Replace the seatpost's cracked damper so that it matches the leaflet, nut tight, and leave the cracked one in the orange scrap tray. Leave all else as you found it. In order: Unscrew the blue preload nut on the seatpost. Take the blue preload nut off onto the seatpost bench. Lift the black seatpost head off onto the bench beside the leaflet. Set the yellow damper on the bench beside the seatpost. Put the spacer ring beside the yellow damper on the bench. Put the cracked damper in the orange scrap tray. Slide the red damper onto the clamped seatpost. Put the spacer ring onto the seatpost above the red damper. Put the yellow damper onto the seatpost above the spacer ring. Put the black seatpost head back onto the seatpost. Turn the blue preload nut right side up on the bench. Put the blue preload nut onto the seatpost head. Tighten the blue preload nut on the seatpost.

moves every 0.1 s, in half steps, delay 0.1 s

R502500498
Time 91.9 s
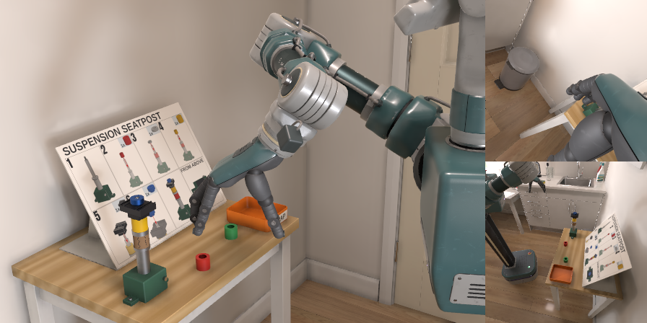C521 R497605448500600500402500519096t515488623i521606624m504606625r487607622l472604602e519554526

B502496500
B508487500
B515474500
B522463500
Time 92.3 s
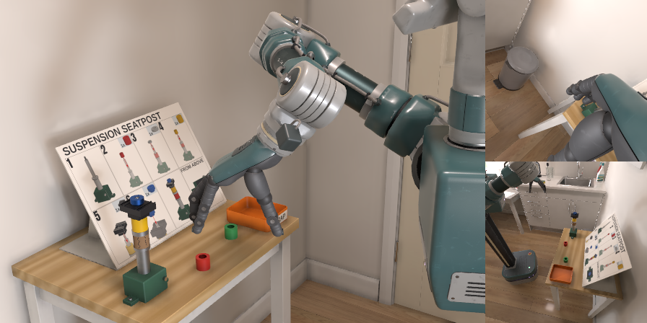C521 R495605452500600500402500518096t515488623i521606624m504606625r487607622l472604602e517554532

R500500506 B526455500
B528452500
B527453500
B523459500
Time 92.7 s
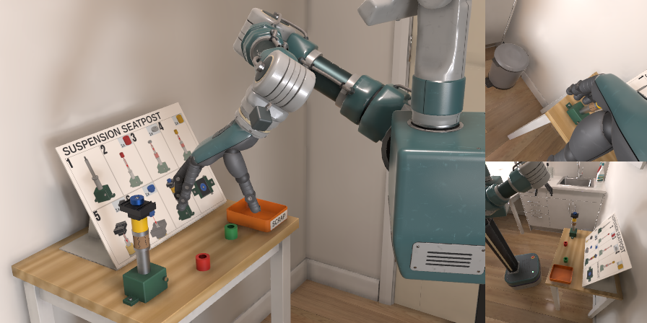C521 R488605473500600499402501519096t515488623i521606624m504606625r487607622l472604602e511554548

B518468501
B511480501
hold
hold
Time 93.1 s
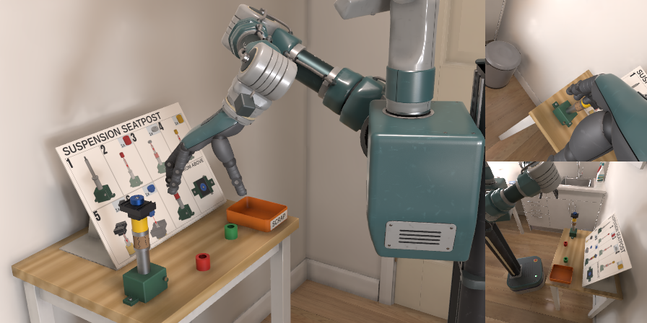C521 R484605486500600499402500518096t515488623i521606624m504606625r487607622l472604602e505554563

hold
hold
hold
hold
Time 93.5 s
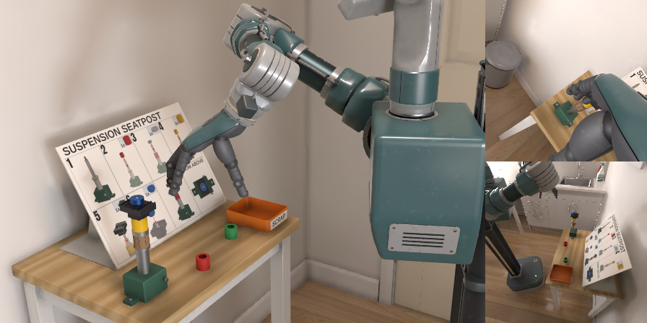C521 R484605484500600500402500518096t515488623i521606624m504606625r487607622l472604602e506554563

hold
hold
hold
Rm500498500
